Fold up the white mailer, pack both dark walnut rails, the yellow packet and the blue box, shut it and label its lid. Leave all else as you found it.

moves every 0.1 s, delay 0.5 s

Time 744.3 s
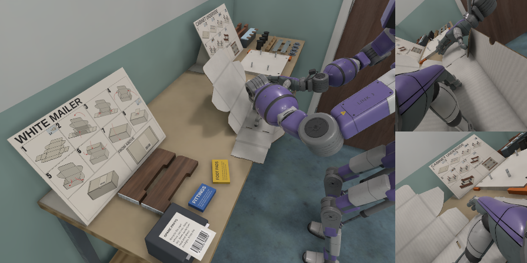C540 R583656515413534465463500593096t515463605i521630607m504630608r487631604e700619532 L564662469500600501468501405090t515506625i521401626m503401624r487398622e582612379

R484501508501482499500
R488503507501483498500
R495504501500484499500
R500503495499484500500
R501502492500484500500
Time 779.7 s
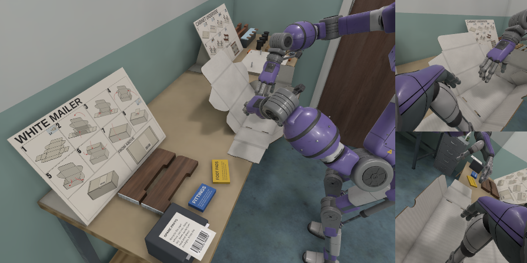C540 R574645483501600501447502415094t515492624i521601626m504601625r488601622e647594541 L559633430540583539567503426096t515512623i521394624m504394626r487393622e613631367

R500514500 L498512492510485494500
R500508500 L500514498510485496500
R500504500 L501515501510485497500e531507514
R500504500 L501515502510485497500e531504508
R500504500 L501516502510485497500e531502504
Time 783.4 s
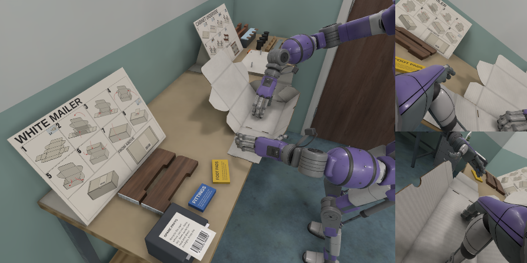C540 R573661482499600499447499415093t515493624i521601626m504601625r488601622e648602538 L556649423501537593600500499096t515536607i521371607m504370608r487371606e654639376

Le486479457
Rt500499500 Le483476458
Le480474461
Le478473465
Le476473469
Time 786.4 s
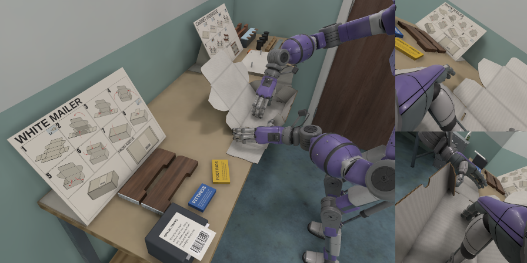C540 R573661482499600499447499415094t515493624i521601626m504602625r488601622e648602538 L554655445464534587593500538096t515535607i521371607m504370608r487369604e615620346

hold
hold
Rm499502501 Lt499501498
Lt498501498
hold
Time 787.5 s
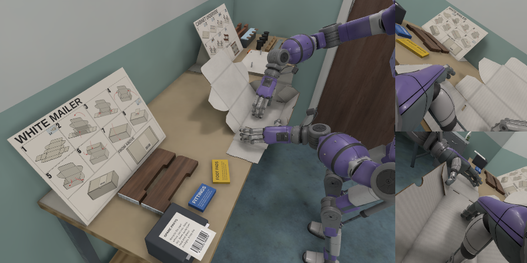C540 R573661482499600499447499415094t515493624i521601626m504602625r488601622e648602538 L560656445462534586591500541096t515537606i521371607m504370608r487369604e620622346

L482500491500514500500t501500501
Rt501500500 L482499497500516500500
Rm500501501 L483499504500518500500
L482499507500519500500t500499500
L487502506499518500500
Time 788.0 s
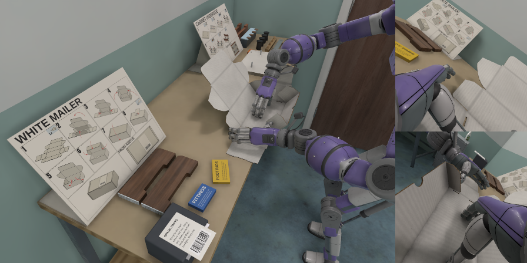C540 R573661482499600499447499415094t515493624i521601626m504602625r488601622e648602538 L549655444475534591596500527096t514537605i521371607m504370608r487369604e613617343

Rm499500501 L495505503499516499500
L502505504500515500500
L503503506500515500500
L504502507500515500500
L503502506500515500500
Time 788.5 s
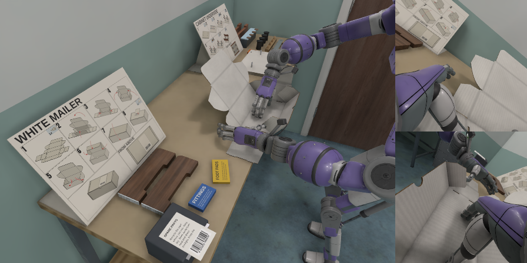C540 R573661482499600499447499415094t515492624i521601626m504602625r488601622e648602538 L541655444503534594600500496096t515537606i521371607m504370608r487369604e610616344

Rt500501500 L503502505500513500500
Rt500502500 L501501503500507500500
hold
Rt500503501
Rt500503501
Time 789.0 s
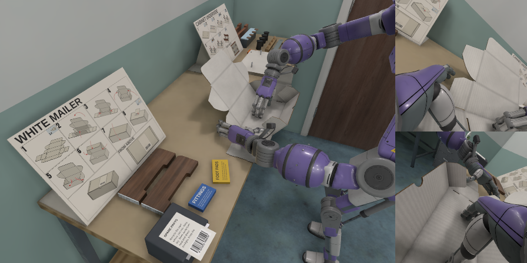C540 R573661482499600499447499415094t515492624i521601626m504602625r488601622e648602538 L544656446529534590595500469096t515536606i521371607m504370608r487369604e612625354

Rt500502501m500500501
hold
L499501499
hold
Rt500501500
Rm500499501
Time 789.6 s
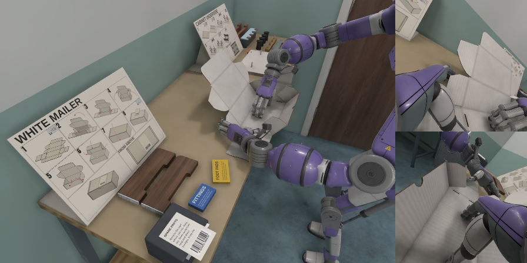C540 R573661482499600499447499415092t515495625i521601626m504602625r488601622e648602538 L544657447537534587592500461096t515536606i521371607m504370608r487369604e609625357

hold
L501501499
L509500493500503500500
L519498485500506500500
Rt500502500 L525497480500508500500
L527498479500510500500
L528498484500512500500
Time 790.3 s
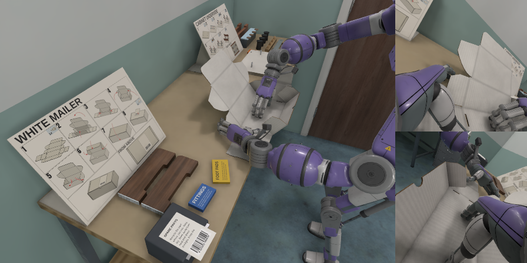C540 R573661482499600499447499415091t515495625i521601626m504602625r488601622e648602538 L544657447537534587592500461096t515536606i521371607m504370608r487369604e609625357

L530497489500514500500i500502502
L527495501500516499500
L522492514500518499500
L518491524500518500500
L515491527500517500500i501503502
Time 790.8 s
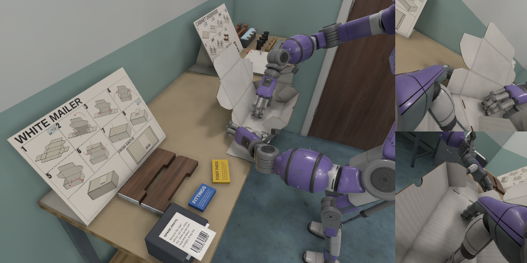C540 R573661482499600499447499415091t515496625i521601626m504601625r488601622e648602537 L554656440545534583588500452096t515536606i521369606m504370608r487369604e614623350

L506496524500515500500
L495502519500513500500i501501501
L489509515500512500500i500499499
L488512512500511500500
Rm499499502 L492509508500507500500
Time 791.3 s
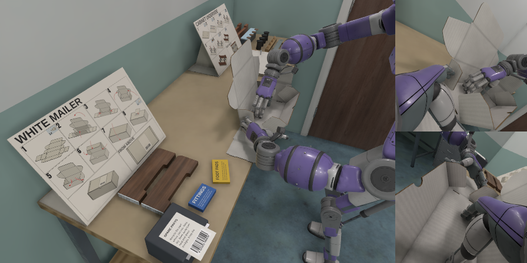C540 R573661482499600499447499415090t515496625i521601626m504601625r488601622e648602537 L567653441566534567572500430096t515536606i520370606m504370608r487369604e611621350

hold
Li500499500
L499501500
Rm500499501
L499501500
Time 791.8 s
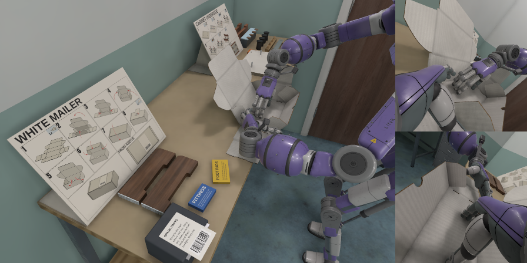C540 R573661482499600500447499415090t515496625i521601626m504601625r488601622e648602538 L567654450579534551554500416096t515536606i521371607m504370608r488369604e600623365

hold
Lr498500500
hold
L500500499
L503494492500493500500r499499499
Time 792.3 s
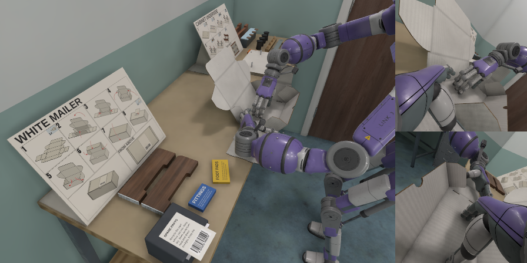C540 R573661481499600499447499415090t515496625i521601626m504601626r488601622e648602538 L566655451580534549552500414096t515536606i521370607m504370608r488369605e598623367

L506488485500486500500
L499491482500484500500
L488499486500487499500
L480505490500488499500
Rm500500501 L478506490500488500500
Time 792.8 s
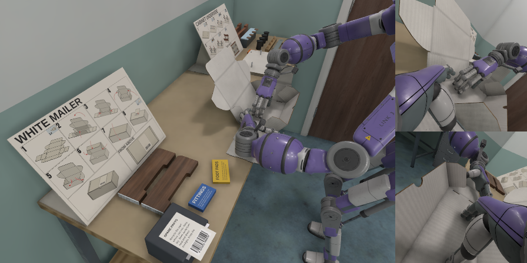C540 R573661482499600499447499415090t515496625i521601626m504601625r488601622e648602538 L566655450580534549552500414096t515536606i521370607m504370608r487370605e598623367

L480504490500488500500r501500500e505499493
L483502490500487500500e508498490
L496502484500486500500e520497481
L509503477500486500500e531496473
L511503480500490500500
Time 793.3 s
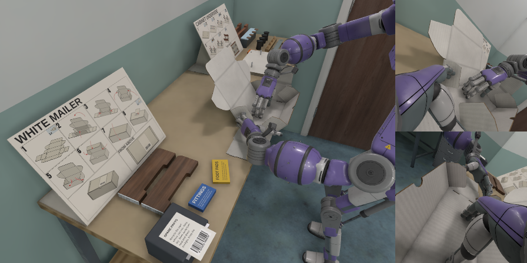C540 R573661482499600499447499415090t515496625i521601626m504601625r488601622e648602538 L562653444565534567572500430096t515536606i521370607m504370608r487369604e607622355

L505501491
hold
hold
L502502500500494499500
L504503500500488499500
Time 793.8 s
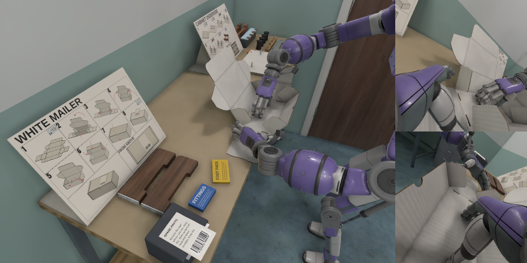C540 R573661482499600499447499415090t516496625i521601626m504601625r488601622e648602538 L558654437550535580585500447096t515536606i521370607m504370608r488369604e615621348

L505503500500485500500
L504502500501484500500r500500501
Rm500499500 L504502500500484500500
L504502500500484500500
L504502500500485500500
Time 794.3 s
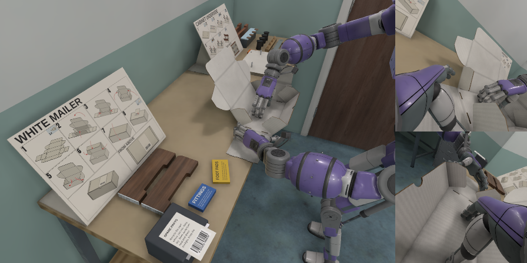C540 R573661482499600499447499415090t515496625i521601626m504601625r488601622e648602538 L559654435544535583588500453096t515536606i521370607m504370608r488369604e619621345

Rm500499501 L505503501500485500500
L506501506500487500500
Rm500499502 L508500512501489500500
L508500514501490500500e479489495
L507501513500491500500
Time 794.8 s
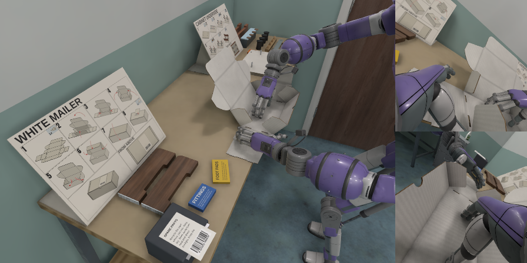C540 R573661481499600500447499415090t515496625i521601626m504601624r488601622e648602538 L560655435517535592598500482096t515536606i521370607m504370608r488369605e630621340

L499501510
L491500508500498500500
L486500507
L486500507
L486501507t501500501
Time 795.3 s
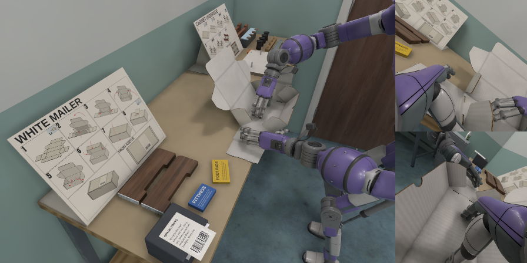C540 R573661482499600500447499415090t515496625i521601626m504601625r488601622e648602538 L564656440497534594600500503096t515536606i521370607m504370608r488369605e626615336

L489501506
L498501501499502500500
L507501496499504500500
L505500493500509500500
L496500494500514500500
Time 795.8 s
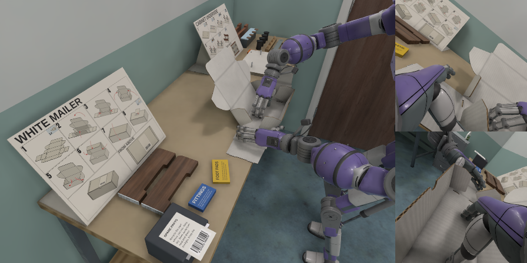C540 R573661482499600500447499415090t515496625i521601626m504601625r488601622e648602538 L559656443494534594600500506096t515537605i521370607m504370608r488369605e620616339

L489501494500517500500
L488502495500517499500
L487501499500518499500
L483500506500519500500
L481500510500520500500
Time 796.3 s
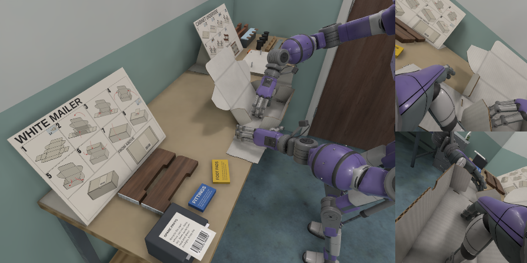C540 R573661482499600499447499415090t515496625i521601626m504601625r488601622e648602538 L559655443503534594600500497096t516536607i521370607m504370608r488369605e620616338

L482500511500520500500
L482500510499519500500
L484501511500518500500
L492500513501513499500
L502500516503507498500
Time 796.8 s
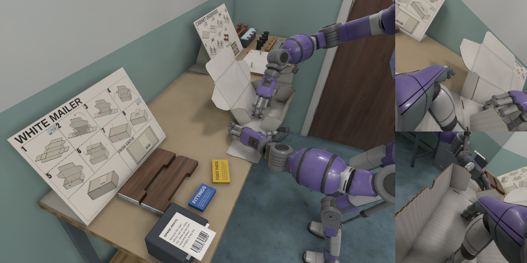C540 R573661482499600500447499415090t515496625i521601626m504601625r488601622e648602538 L553656443533534588594500465096t516536607i521370607m504370608r488369605e620623347

L508501517503504498500
L509501516504503497500
Rt501500500 L514501507505501496500e506504500
L520501496506499495500
L525501490507498494500
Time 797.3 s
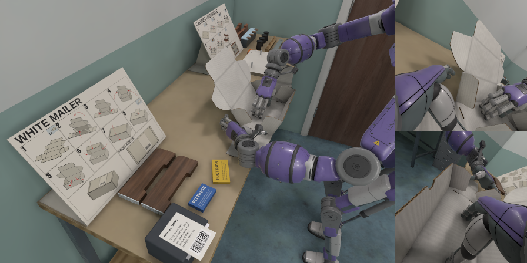C540 R573661482499600499447499415090t516496625i521601626m504601625r488601622e648602538 L548656448557532575580500440096t516536607i521370607m504370608r488369605e602624362

L525501491508497494500
L519502498507493494500i500502501
L513503503505489494500
L507504504502492496500
Rt500500501 L502505502i499503502
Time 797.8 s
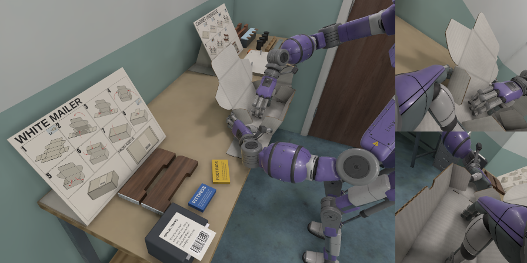C540 R573661482499600499447499415090t516496625i521601626m504601625r488601622e648602538 L556656451561521577578500438096t516536607i521369606m504370608r488369605e605626364

L499506501
L499507501i499503502
hold
Rt500499499 L500505500501500499500
Rt500498499
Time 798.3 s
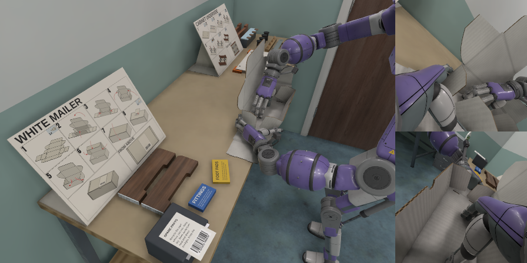C540 R573661482499600499447499415090t516496625i521601626m504601625r488601622e648602538 L563656451552510585585498448096t516536607i522369606m504370608r488369605e617630360

Rt499497499
L500504500t503498503r498500499
Rt499497499 Lt505496506
hold
Rt500499500 Lt505496505
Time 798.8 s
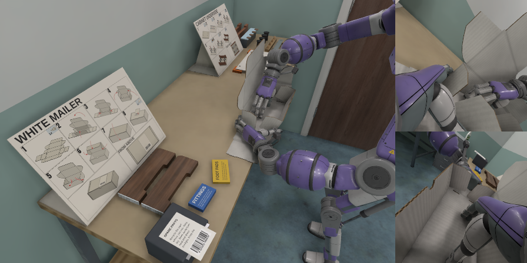C540 R573661481499600500447499415090t516497625i521601626m504601625r488601622e648602537 L562657451552512585586498448096t516536607i521371607m504370608r489369605e617630361

Lt505496504
Lt505496504
hold
hold
hold
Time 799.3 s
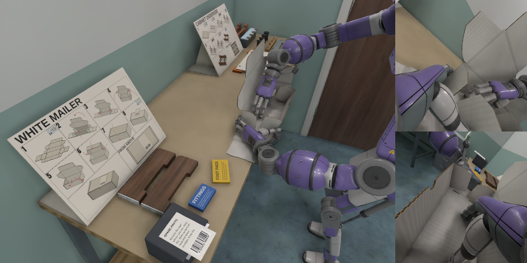C540 R573661481499600499447499415093t515493624i521601626m504601625r488601622e648602538 L563657451552512585585498448096t519534611i521371607m504370608r489370604e617630360

hold
R501500501t501494498i500505498m500505501r500506500
R501492501t501493498i500505499m500506501 Lt501505497
R501479502m501506501r500504500 Lt501507495
R501466504t500499500m500502500
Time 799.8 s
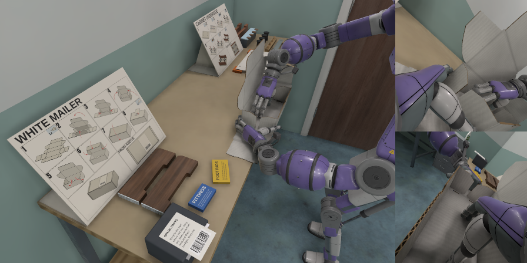C540 R573661482499600499447499415093t515493624i521601626m504601625r488601622e648602538 L563657451552512585585498448096t523526617i521370607m504370608r488369604e617630360

R502460505m500500499 Lt500504497
R503460505m500499499 Lt496500500
R502460505500501500500m500499499e501479510 Lt490497502
R502463505
R501476503
R500492501
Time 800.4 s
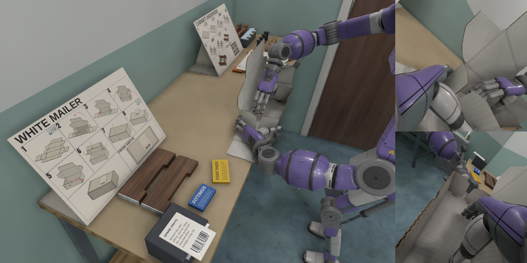C540 R573656482500600501447501415096t516486623i521606624m504608626r488607622e648598540 L562657452552512585586498448096t524531614i521371607m504370608r488369604e617630360

hold
hold
hold
hold
R508485514496500502500t499505501i500496501m500494500r500494500
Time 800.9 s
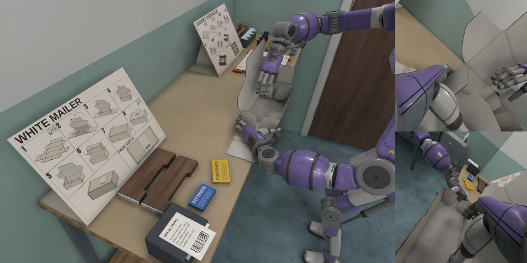C540 R575635485500600501446501416096t516488623i521606624m504606625r488607622e648590544 L562657452552512585586498448096t515531614i521371607m504370608r488369604e617630361

R516469527492500504500t499510501i500490501m500489500r500489500
R520460535490500506500t500510501m500488500r500489500
R520463535490500506500t500511500i500490500m500488500r500489500
R521472539490501506500t500511500i500489500m500489500r500489500
R523483544490502506500t500505501i500496501m500499500r500494500
R524493548489503507500t501517500i500489501m500495500r500496500
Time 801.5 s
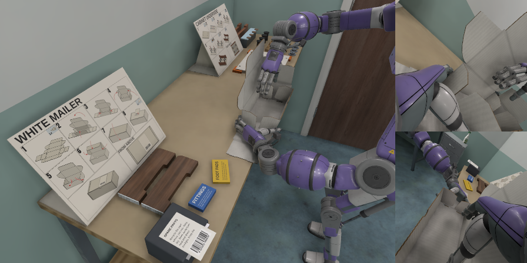C540 R576633486500600499446499416096t515489623i521605624m504605625r488606622e650589545 L562657452552512585586498448096t515531614i521371607m504370608r488369604e617630361

R525499550489503507500t500501500i500499500m500499500r500498500
R525502551489503507500t500511499i500493499m500495499
R524505550488503508500t499495499i500501499m500499500
R520519541487504509500
R515535529486504510500t500494500
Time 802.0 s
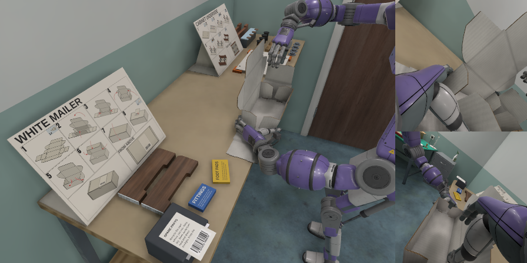C540 R586617505488598482446479418068t515505625i521589625m504588625r488588622e673584554 L562657452552512585586498448096t515531614i521371607m504370608r488369604e617630361

R509543515487503510500
R506545506488502509500
R504542498489502508500
R503542494490502508500
R502542492490502508500
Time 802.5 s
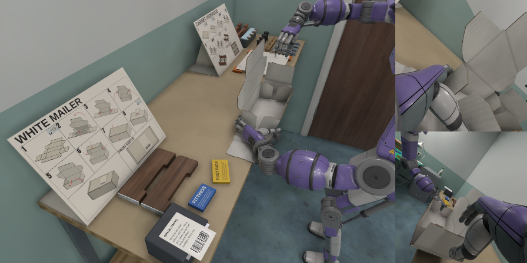C540 R598618529472589464447454429059t515511624i521584625m504586625r488586622e694582555 L562657452552512585586498448096t515531614i521371607m504370608r488369604e617630361

R501541492490502508500
R501526494494501505500
R500511497
hold
hold
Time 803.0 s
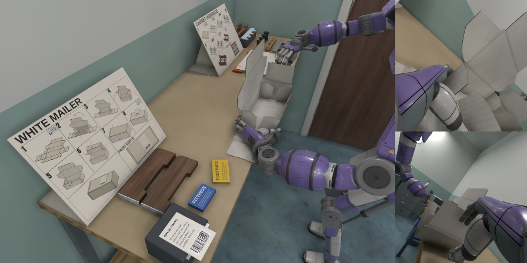C540 R601639531457573447453432444063t515508624i521585625m504586625r488586622e695595550 L562657452552512585586498448096t515531614i521371607m504370608r488369604e617630361

R494498491e499498502
R489496481500499500500e498499502
R486493476500496500500
R487490477500494500500
R485490478500492500500
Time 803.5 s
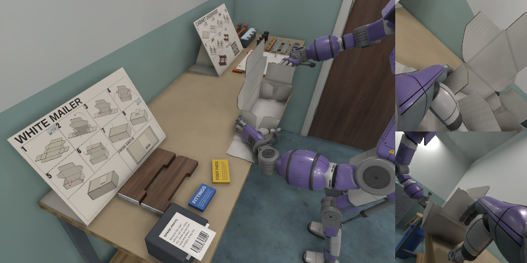C540 R602650529450564442458424451063t515508624i521585625m504586625r488586622e692605545 L562657452552512585586498448096t515531614i521371607m504370608r488369604e617630361

R484492477500491500500
R483494477499491500500
R483494478498492501500i500501501
R482494478498492501500
R482494479498492501500
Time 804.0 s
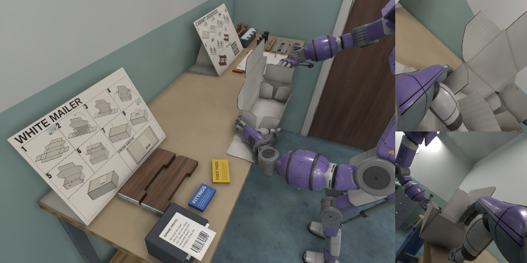C540 R597647521453565440460424449063t515508624i521585625m504586625r488586622e689605546 L562657452552512585586498448096t515531614i521371607m504370608r488369604e617630360

R488497486
hold
R500501500500500500500
Ri500500499
hold
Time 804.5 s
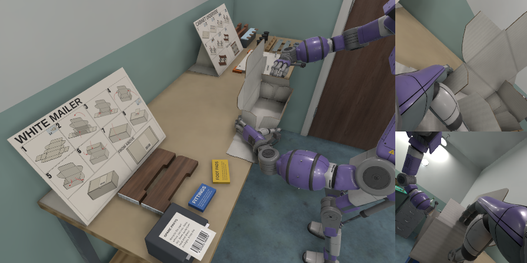C540 R589643509462563432469422445063t515508624i521586626m504586625r488586622e678608544 L562657452552512585586498448096t514531614i521371607m504370608r488369604e617630360

R499500499501500500500
R497501497507503499500
R496502495513505497500
R495502495518506496500
R494502495519505497500
R494502496518504498500
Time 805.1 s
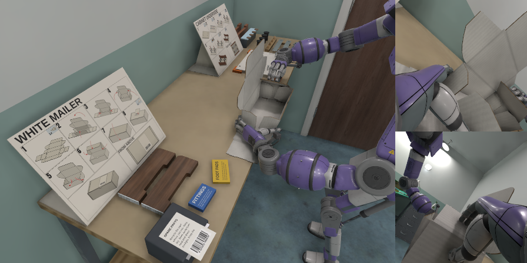C540 R587643505465562430472421445063t515508624i521586625m504586625r488586622e674609543 L562657452552512585586498448096t514531614i521371607m504370608r488369604e617630360

R494503496518504497500
R494504496518504497500
R495505496518504498500i500499500
R495506496519503498500i500499501m500499500
R495507497519503499500
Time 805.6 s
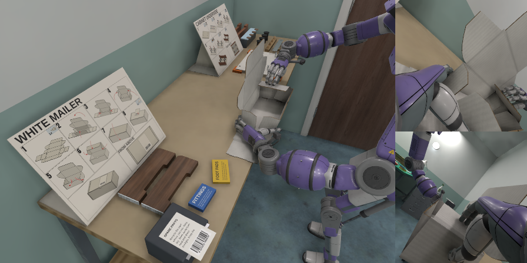C540 R585644504464577448465437431063t515508624i521586625m504586625r488586622e678603547 L562657452552512585586498448096t514531614i521371607m504370608r488369604e617630360

R495511498517503500500i500498501
R496514498514502502500
R497511498509501502500
Ri500498500
hold
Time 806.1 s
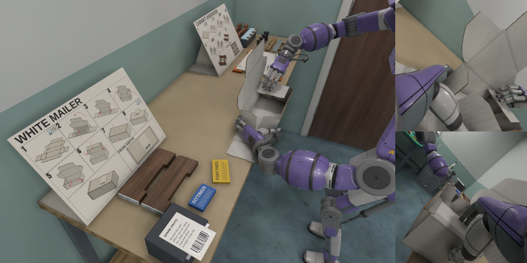C540 R582647503465592481457466416063t515508624i521587625m504585625r488586622e676594551 L562657452552512585586498448096t514530614i521371607m504370608r488369604e617630360

hold
Lt503494504i502505505
Lt503493504
Ri500499499 Lt503495503
Li500505504r497500500
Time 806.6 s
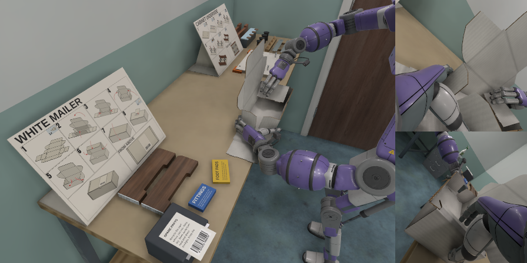C540 R581651502462592497456479413063t515508624i521585626m504585625r488586622e673591552 L562657452552512585586498448096t514530614i521371607m504370608r488369604e617630360

Lt504496502i500504503
Ri501499500 Lt506498501
Lt508499501r498499499
hold
hold
hold
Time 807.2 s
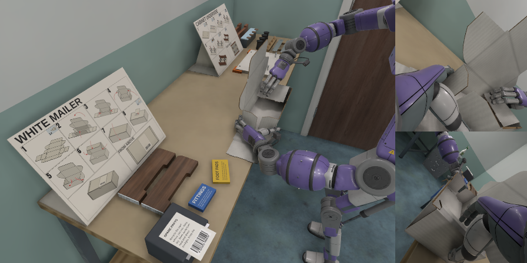C540 R581651502462593497456479413063t515508624i521585625m504585625r488586622e673591552 L562657451552512585586498448096t516527616i522372609m504370608r488369604e617630360

Ri500499501
R499501501t500506500m500494500r500495500 Lt502499500
R497502503501499500500t500511500m500489500r500489500 Lt501499500
R497503504501499501500t500512500i499500500m500488500r500488500 Lt499498501
R498504504501500502500t499500500m500499500r500497500 Lt496497502
R499505503502501503500t499504500i500498500 Lt495497502
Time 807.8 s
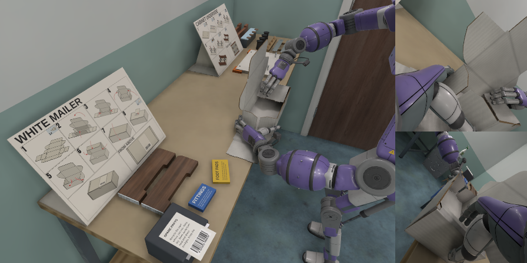C540 R581651502462593497456479413063t515508624i521585625m504585625r488586622e673591552 L562657451551512585586498449096t523525618i522372609m504370608r488369604e617630360

R500507503503501503500t500508499i500495500m500502499 Lt495499501
R501508503503501503500t500505500i500497500
R501508504502501503500t501506499i500495499m500496499r500499500
R501507503502501503500t501505499i500494499m500494499r500496500
R501508504503500502500t501505499m500494500
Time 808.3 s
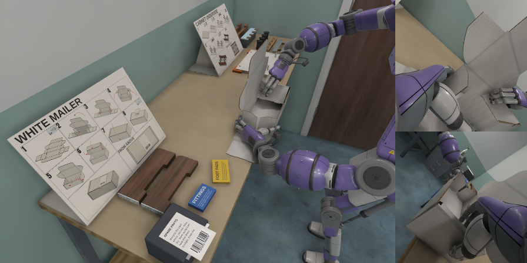C540 R580652504461592498456480412052t515514625i521585626m504576626r488575622e673592552 L562657451551512585586498449096t522525618i522372609m504370608r488369604e617630360

R500507503503500502500t500505499i500495500m500495500r500496500 Lt499499500
R500508503503501503500t500506499i500495500m500496500r500497500 Lt498498501
R501506503t500508499i500495500m500496500r500496500
Rt501508499i500495500m500496500 Lt497497501
Rt501507499i500495499m500495499r500497500 Lt498499500
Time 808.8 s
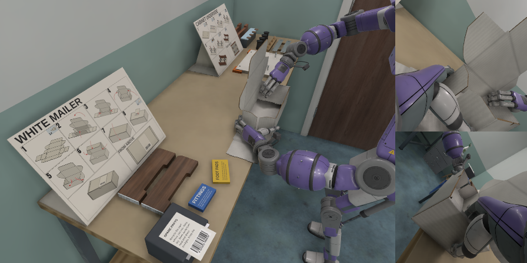C540 R580654505456590502456481412045t515519624i521581625m504577624r488578622e675593552 L562657451551512585586498449096t518524618i522372609m504370608r488369604e617630360

R499501500500500500500t501507499i500495499m500494499r500497500
Rt501507499i500495499r500497500
Rt501507499r500497500
Ri500498500m500496500
Rt501505500r500498500
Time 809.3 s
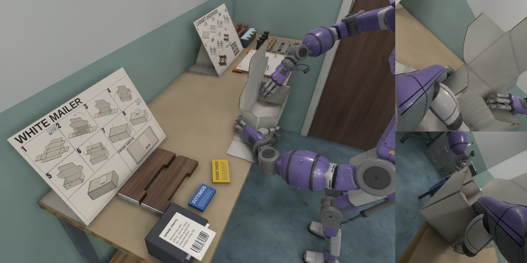C540 R581657507453588506456483412031t515527623i521574625m504572625r488571622e677593551 L562657451551512585586498449096t517524618i522372609m504370608r488369604e617630360

Rt501503500i500501501m500498500
Rt501504499i500499500
Rt502515495i500494498m500495498
Rt503520494i500491498m500494498
R499501500500500500500t503521493i500490498m500492498r500498500
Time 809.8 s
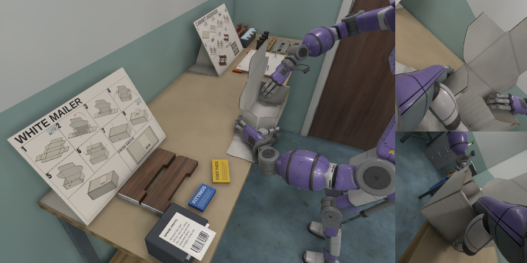C540 R581658507453588506456483412024t515529623i521569624m504567625r488567622e677593551 L562657451551512585586498449096t516525617i522372609m504370608r488369604e617630360

R499500501501500500500t503522493
R499500502t503523492i499489497m501491497r500495498
R500499503501500499500t503524492i499488497m501490497r500495498
R500499504t503525490i499487496m501489496r500495498
R500499504501500500500t503526490i500486496m500488496
